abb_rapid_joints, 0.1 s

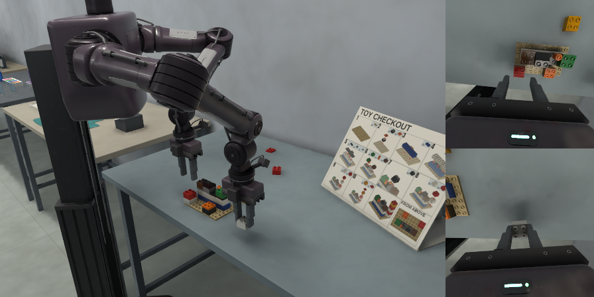R joints 87 45 -122 105 -57 -11 -80, 409 -215 69, 0 0 -100, 73 -69 0, 30. L joints 84 10 -116 122 -70 -19 62, 244 19 111, 0 0 -100, 67 -74 0, 44. Torso joints 870. Base. Camera 376 -1151 658, -1 93 -37, 100 -1 -7
T_ROB_R: MoveAbsJ [86.8,45.3,-121.6,104.7,-57.3,-10.7,-79.7], vmax, fine, tool0;
T_ROB_R: g_MoveTo 30.4;
T_ROB_L: MoveAbsJ [83.7,10.1,-115.5,121.8,-70.2,-19.3,62.0], vmax, fine, tool0;
T_ROB_L: g_MoveTo 44.4;
Set_torso [870.3];
Set_base [0.0,0.0,0.0];

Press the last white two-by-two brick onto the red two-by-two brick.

T_ROB_R: MoveAbsJ [86.1,41.2,-119.0,111.1,-61.5,-13.7,-68.5], vmax, fine, tool0;
T_ROB_R: g_MoveTo 0.2;
T_ROB_L: MoveAbsJ [85.8,16.2,-114.6,121.9,-69.5,-16.8,58.7], vmax, fine, tool0;
Set_base [0.2,-0.1,0.0];
